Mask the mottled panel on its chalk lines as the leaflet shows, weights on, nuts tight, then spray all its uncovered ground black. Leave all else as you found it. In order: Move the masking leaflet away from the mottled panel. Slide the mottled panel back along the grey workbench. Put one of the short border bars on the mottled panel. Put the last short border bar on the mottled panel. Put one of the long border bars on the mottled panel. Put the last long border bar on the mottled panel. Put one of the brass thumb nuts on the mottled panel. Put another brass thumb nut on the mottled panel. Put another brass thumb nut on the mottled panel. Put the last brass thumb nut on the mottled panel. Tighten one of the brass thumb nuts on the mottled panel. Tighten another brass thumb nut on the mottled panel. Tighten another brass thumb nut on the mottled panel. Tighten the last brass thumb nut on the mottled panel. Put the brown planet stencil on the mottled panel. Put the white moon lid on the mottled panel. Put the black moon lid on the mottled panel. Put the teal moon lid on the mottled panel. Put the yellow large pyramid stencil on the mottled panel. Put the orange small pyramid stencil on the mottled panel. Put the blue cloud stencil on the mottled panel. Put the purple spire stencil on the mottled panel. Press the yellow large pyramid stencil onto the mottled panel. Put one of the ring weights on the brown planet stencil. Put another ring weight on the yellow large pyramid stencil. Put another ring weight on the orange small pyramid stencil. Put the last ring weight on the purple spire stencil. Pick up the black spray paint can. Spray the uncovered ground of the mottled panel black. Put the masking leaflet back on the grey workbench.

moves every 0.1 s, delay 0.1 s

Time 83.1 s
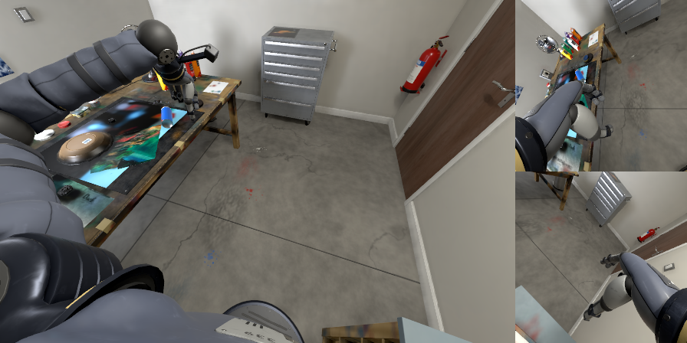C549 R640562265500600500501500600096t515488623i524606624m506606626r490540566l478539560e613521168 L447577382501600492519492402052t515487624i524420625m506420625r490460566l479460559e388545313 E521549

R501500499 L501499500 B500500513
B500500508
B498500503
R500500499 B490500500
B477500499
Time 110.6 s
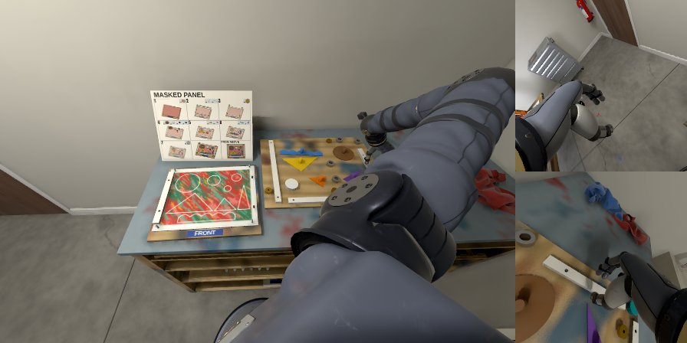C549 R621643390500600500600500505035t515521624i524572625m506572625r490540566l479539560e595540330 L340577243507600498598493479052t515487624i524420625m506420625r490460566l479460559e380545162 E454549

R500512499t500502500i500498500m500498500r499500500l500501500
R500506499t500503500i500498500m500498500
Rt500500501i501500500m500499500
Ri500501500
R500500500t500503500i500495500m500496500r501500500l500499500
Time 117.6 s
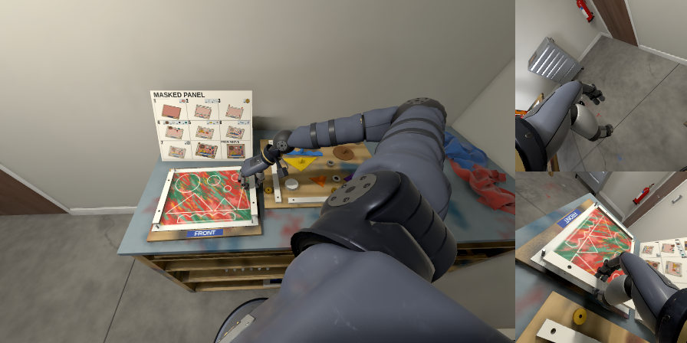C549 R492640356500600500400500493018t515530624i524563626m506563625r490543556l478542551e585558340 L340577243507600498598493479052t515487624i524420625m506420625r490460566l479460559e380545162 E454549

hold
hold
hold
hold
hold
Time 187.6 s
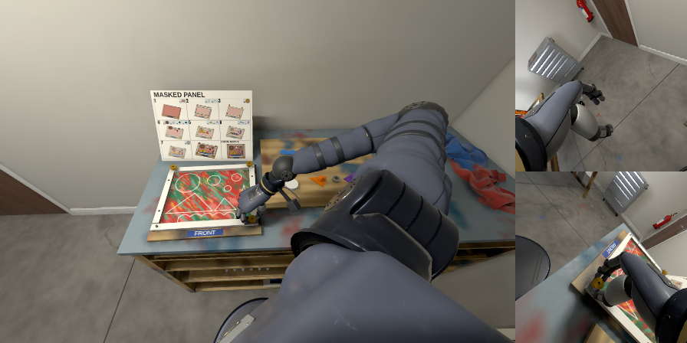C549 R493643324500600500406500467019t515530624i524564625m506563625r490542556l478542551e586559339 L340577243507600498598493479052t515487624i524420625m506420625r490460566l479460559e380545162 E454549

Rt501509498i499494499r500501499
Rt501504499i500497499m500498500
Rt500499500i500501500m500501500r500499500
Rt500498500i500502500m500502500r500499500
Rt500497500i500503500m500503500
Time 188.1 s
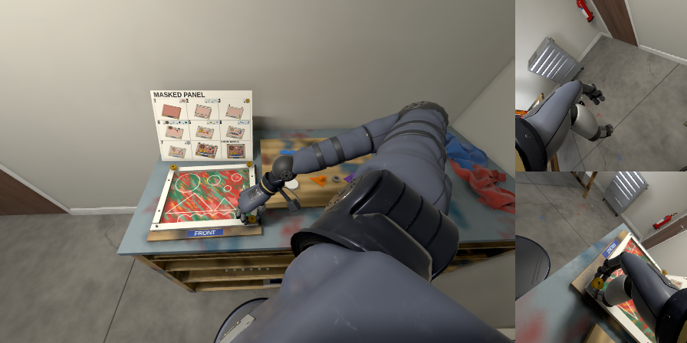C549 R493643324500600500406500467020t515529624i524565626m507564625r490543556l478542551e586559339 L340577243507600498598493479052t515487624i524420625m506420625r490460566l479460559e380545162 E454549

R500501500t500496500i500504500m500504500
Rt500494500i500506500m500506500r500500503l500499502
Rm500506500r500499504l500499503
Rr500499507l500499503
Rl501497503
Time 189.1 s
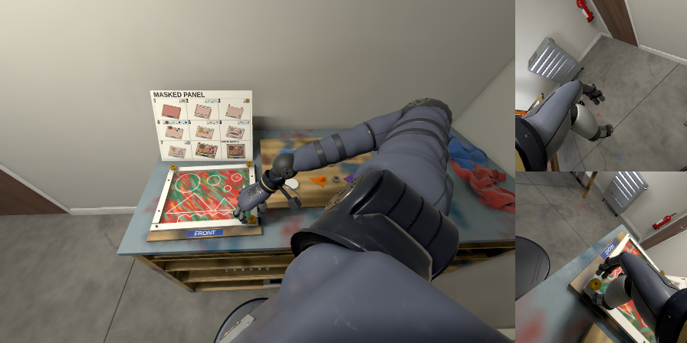C549 R493639324500600500405500467036t515521624i524572626m507573625r490541565l479539558e587557338 L340577243507600498598493479052t515487624i524420625m506420625r490460566l479460559e380545162 E454549

R510474543500519500500
R513486554500524500500l500501501
R515494559500526500500
R517498560500526500500
R519500558500527500500
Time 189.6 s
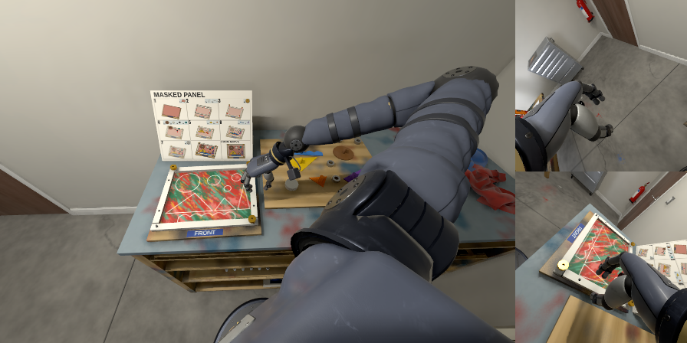C549 R499628348500600500400500503037t515521624i524573626m507573625r490541566l479539559e590540335 L340577243507600498598493479052t515487624i524420625m506420625r490460566l479460559e380545162 E454549

R522500556501527500500
R526500552501527499500
R529500550500527499500
R532500549500527500500
R534500547501527500500
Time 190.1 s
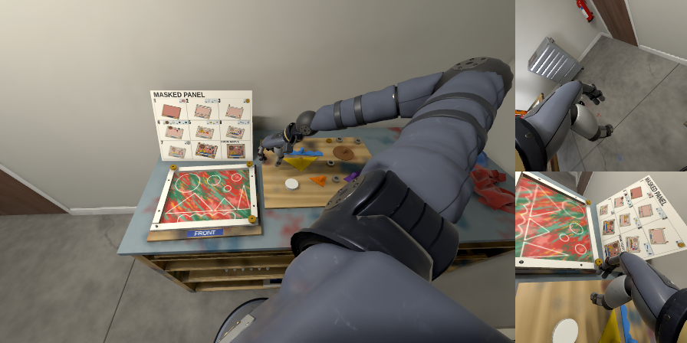C549 R511627378500600499415501552037t515521624i524573626m507573625r490541566l479539560e591537333 L340577243507600498598493479052t515487624i524420625m506420625r490460566l479460559e380545162 E454549

R536500544501527499500
R538500543501527499500
R540500541501527500500
R542501539500527500500
R544501537500527499500
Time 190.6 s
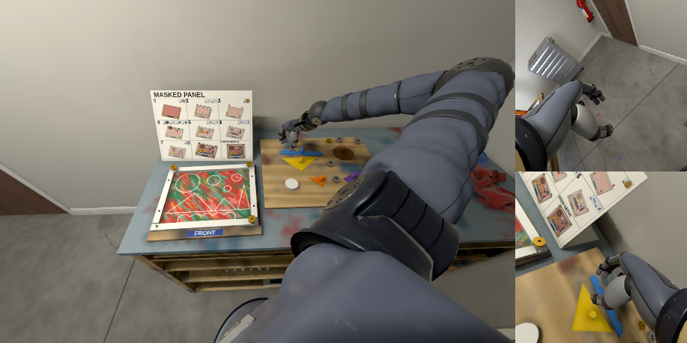C549 R531627403499600500452500588037t515521624i524573626m507573625r490541566l479539560e591537333 L340577243507600498598493479052t515487624i524420625m506420625r490460566l479460559e380545162 E454549

R546500535500527499500
R549500532500527499500
R552500530500527499500
R555501527501527499500
R556503524501527499500
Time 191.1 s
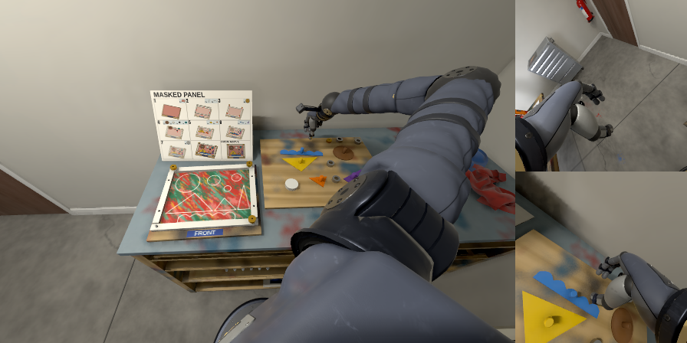C549 R557627422500600499501501600037t515521624i524573626m507573625r490541566l479539560e590541335 L340577243507600498598493479052t515487624i524420625m506420625r490460566l479460559e380545162 E454549

R555508522500525499500
R550514520500522500500
R536519514500516499500
R519521507500509499500
R507516502500504499500
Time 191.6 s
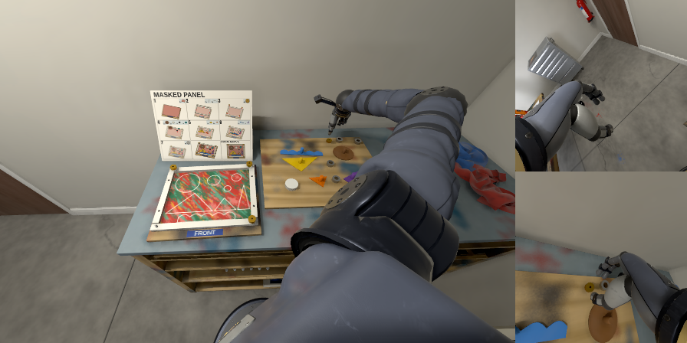C549 R584633433499600500543501590037t515521624i524573626m507573625r490541566l479539560e587553338 L340577243507600498598493479052t515487624i524420625m506420625r490460566l479460559e379545162 E454549

hold
hold
hold
R500500500
hold
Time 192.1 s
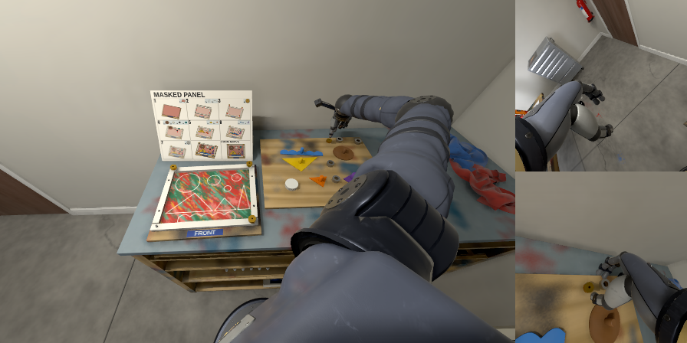C549 R586636434500600500546500589037t515521624i524573626m507573625r490541566l479539560e586556339 L340577243507600498598493479052t515487624i524420625m506420625r490460566l479460559e380545162 E454549

hold
hold
R500509500
R500518500
R500522501
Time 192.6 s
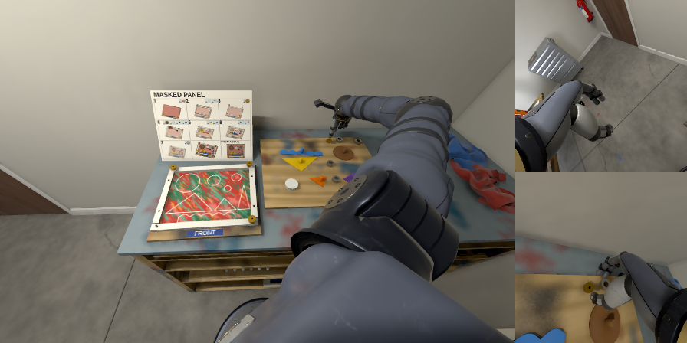C549 R586638434500600500546500589037t515521624i524573626m507573625r490541566l479539560e586558339 L340577243507600498598493479052t515487624i524420625m506420625r490460566l479460559e380545162 E454549

R500520501t500501500i500498500
R499517500t500505499i499496499m500498499l500500499
R500512499t500502500i500498500m500498500l501500500
R500506499t500504500i500498500
Rt500499500i500501500
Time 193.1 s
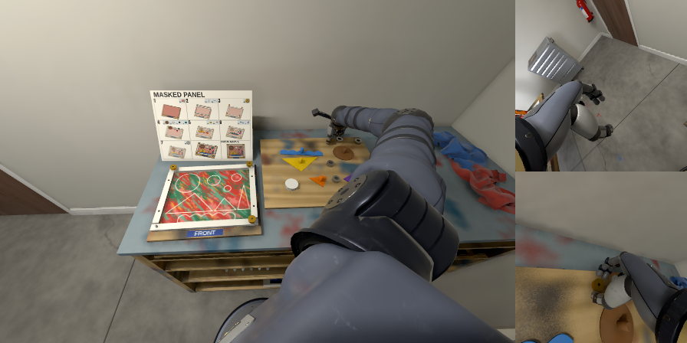C549 R586648434500600500546500589032t515524624i524570625m507572625r490541566l479539559e583565340 L340577243507600498598493479052t515487624i524420625m506420625r490460566l479460559e380545162 E454549

Rt500499500m500499500
Rt500503500i500495500m500496500
R500500500i500496500m500495500
Rt500504500i500495500m500495500
Rt500504500i500495500m500495500
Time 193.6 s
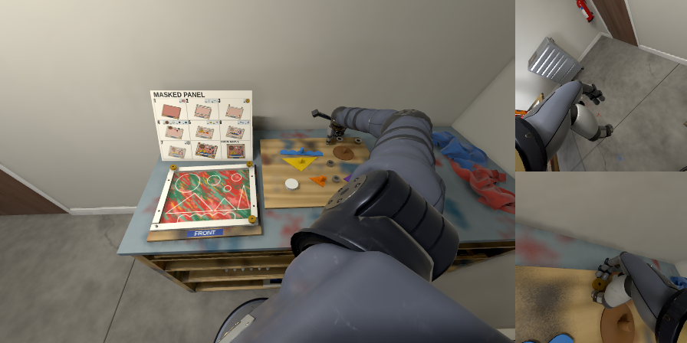C549 R586648434500600500546500589026t515526624i524567625m507568625r490541566l479539559e583565340 L340577243507600498598493479052t515487624i524420625m506420625r490460566l479460559e380545162 E454549

Rt500504500i500495500m500495500
Rt500499500i500495500m499500500
Rt500503499i500499499m500499499
Rt501508498i499498499m500497499r500500498l500500498
Rm500497499r500500497
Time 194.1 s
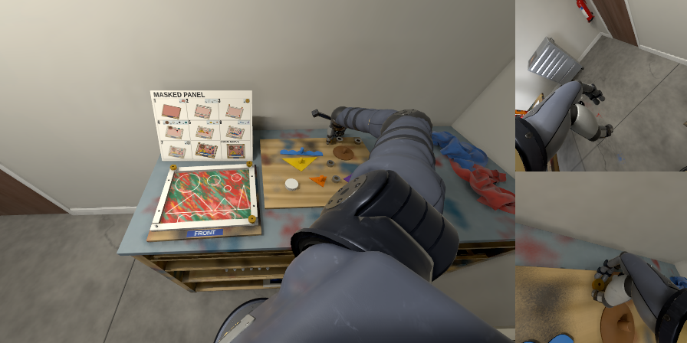C549 R586648434500600500546500589022t515527624i524563626m506565625r490541566l479539559e583565340 L340577243507600498598493479052t515487624i524420625m506420625r490460566l479460559e380545162 E454549

Rt500506499l500500497
Rt500506499i500497499r500500497
Rm500497499r500500497l500500498
Rl500500498
Rr500500497l500501498
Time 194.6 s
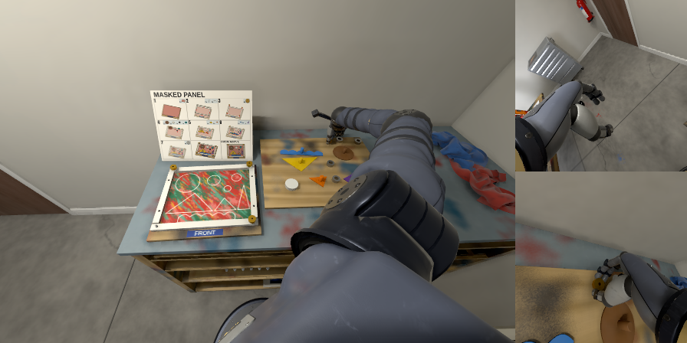C549 R586648434500600500546500589020t515529624i524563625m506564625r490540561l479539556e583565340 L340577243507600498598493479052t515487624i524420625m506420625r490460566l479460559e380545162 E454549

Rl500501498
Rt500508498i499496499m500496498r500501498l500501498
Rl500501498
Rr499501498
R500496500m500496499
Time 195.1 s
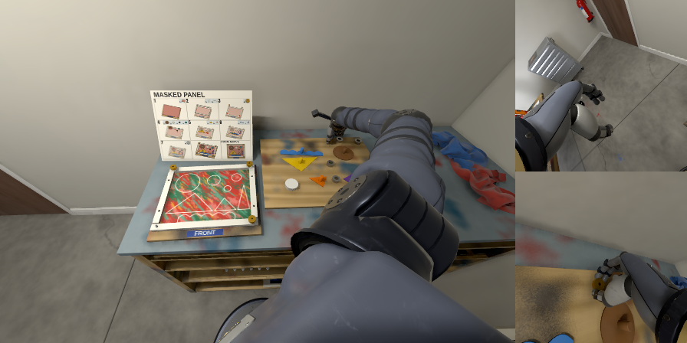C549 R586648434500600500546500589020t515529624i524563625m506564625r491541558l478541553e583565340 L340577243507600498598493479052t515487624i524420625m506420625r490460566l479460559e380545162 E454549

R500485500r499501499l500501499
R498472500t501509498r500501499
R493458498500499500500m500495499
R482451495500497500500r500501499
R466456491500495500500t500510498i499495499m500494498
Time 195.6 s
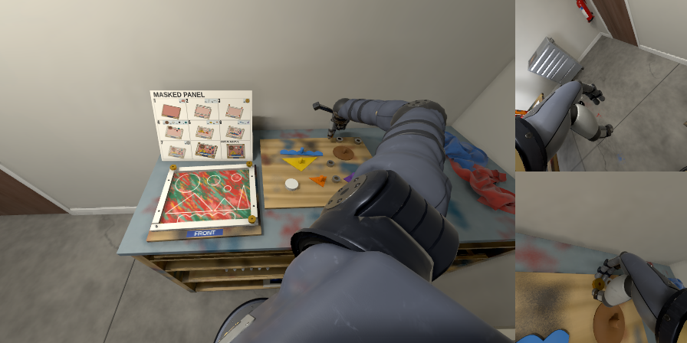C549 R584637434500600500546500589019t515529624i524563625m506564625r490542556l478542551e586557339 L340577243507600498598493479052t515487624i524420625m506420625r490460566l479460559e379545162 E454549

R452465488500493500500
R446473487499492500500
R443478487499492500500
R442481486500492501500
R442483485500491501500
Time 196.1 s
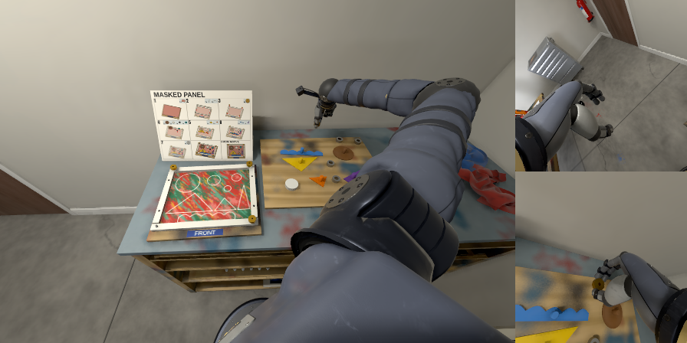C549 R560619428501600500534500594019t515529625i524563625m506564625r490543556l478542551e589547337 L340577243507600498598493479052t515487624i524420625m506420625r490460566l479460559e380545162 E454549

R442484482499491500500
R442486480499491500500
R442488479500491501500
R443490477500491501500e486520510
R444492474500491500500e481521512
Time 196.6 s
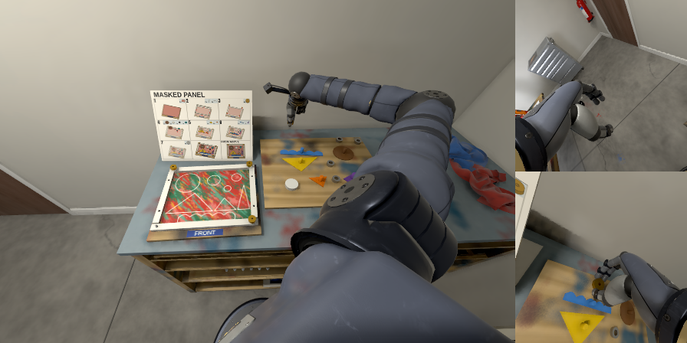C549 R528610417500600500518500598019t515529625i524563625m506564625r490543556l478542551e585555340 L340577243507600498598493479052t515487624i524420625m506420625r490460566l479460559e380545162 E454549

R444493472500491500500e479522512
R445496470499491500500
R445496469499491500500
R446498468500490500500
R448499467500490500500
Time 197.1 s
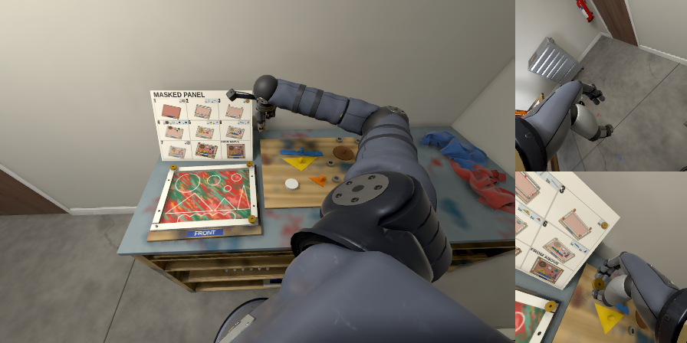C549 R497607402501600500501500600019t515529625i524563625m506564625r490543556l478542551e572568346 L340577243507600498598493479052t515487624i524420625m506420625r490460566l479460559e380545162 E454549

R449501465500491500500
R449502464500491501500
R449503463500491501500e461516506
R451505461499491500500e460513505
R453506460499490500500
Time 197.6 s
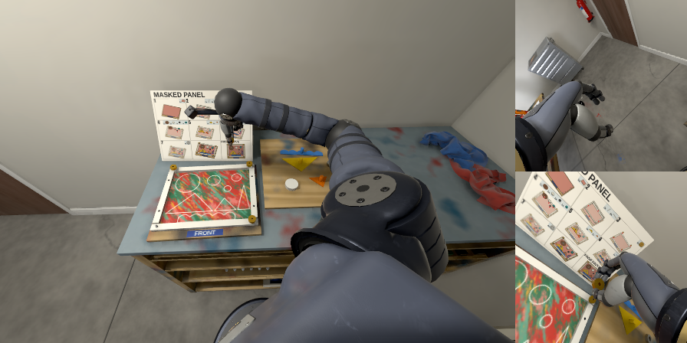C549 R469608382500600501483499599019t515529625i524563625m506564625r490543556l478542551e552579351 L340577243507600498598493479052t515487624i524420625m506420625r490460566l479460559e380545162 E454549

R454508459500490500500
R455509457500491500500
R457511456500491500500
R459513455500491501500
R461515454500492501500e462512489
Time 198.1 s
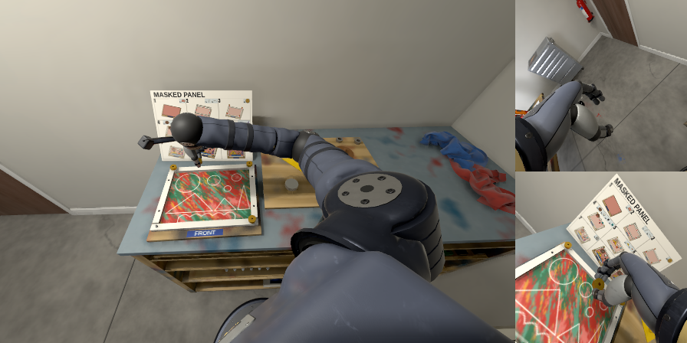C549 R444612359500600500466500594019t515529625i524563625m506564625r490543556l478542551e529587349 L340577243507600498598493479052t515487624i524420625m506420625r490460566l479460559e380545162 E454549

R463516453500492500500e462510487
R464518453500492500500e463511484
R465521453499491500500
R467524455499492501500
R470528460500493501500
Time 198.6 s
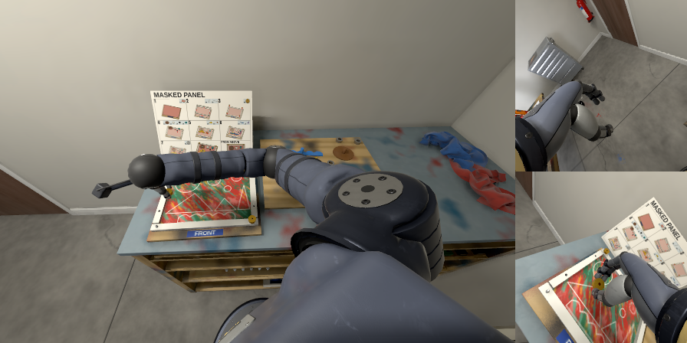C549 R424622333501600500451500587019t515529625i524563625m506564625r490543556l478542551e508594341 L340577243507600498598493479052t515487624i524420625m506420625r490460566l479460559e380545162 E454549

R476531467500494501500
R486528480
R494521491500498500500e497505494
R499510498500499500500
R501502500
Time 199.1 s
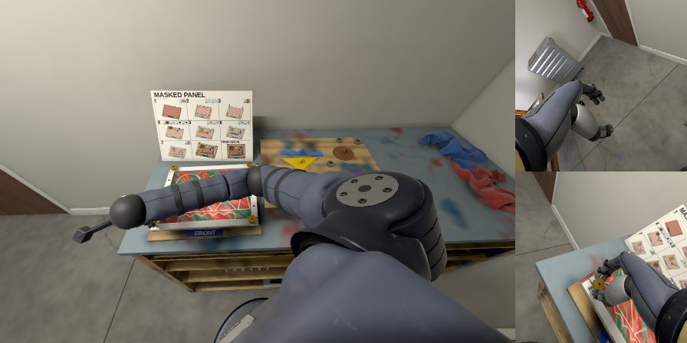C549 R413637318500600500444500583019t515529625i524563625m506564625r490543556l478542551e500601332 L340577243507600498598493479052t515487624i524420625m506420625r490460566l479460559e380545162 E454549

hold
R500500500
Rt501510497i499496499
hold
hold
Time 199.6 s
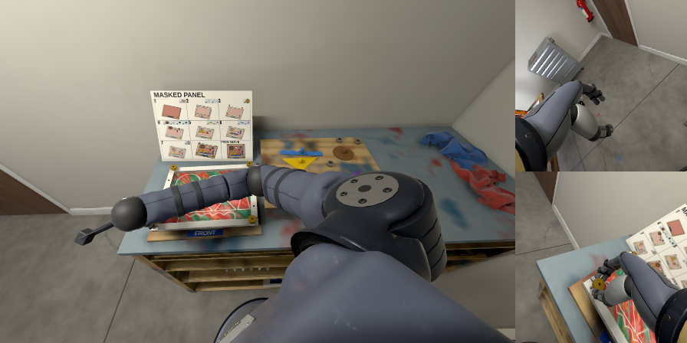C549 R413638318500600500444500583019t515529625i524563625m506564625r490543556l478542551e500601332 L340577243507600498598493479052t515487624i524420625m506420625r490460566l479460559e380545162 E454549

R500504499
R500507498
R500508499
R500506500
R500507500
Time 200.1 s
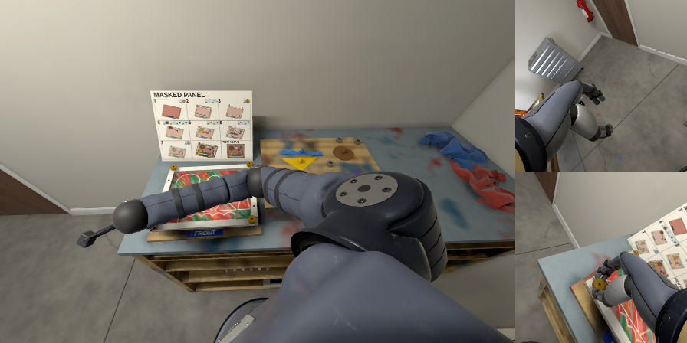C549 R412640318500600500444500583019t515529624i524563625m506564625r490543556l478542551e500602331 L340577243507600498598493479052t515487624i524420625m506420625r490460566l479460559e380545162 E454549

R500507500
R501507500
hold
hold
hold
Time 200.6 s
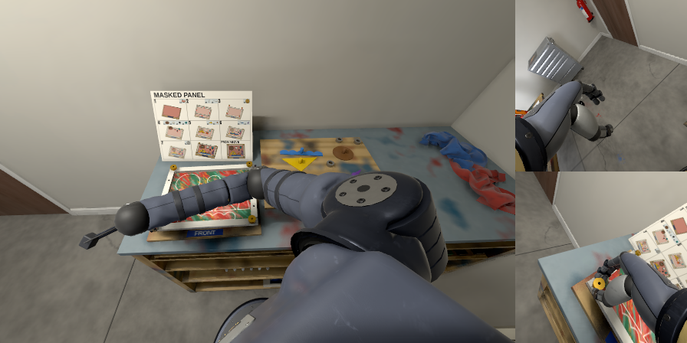C549 R412642318499600500444499583019t516529624i524563626m506563625r490543556l478542551e500602331 L340577243507600498598493479052t515487624i524420625m506420625r490460566l479460559e379545162 E454549

hold
hold
hold
R502496501
R502488500
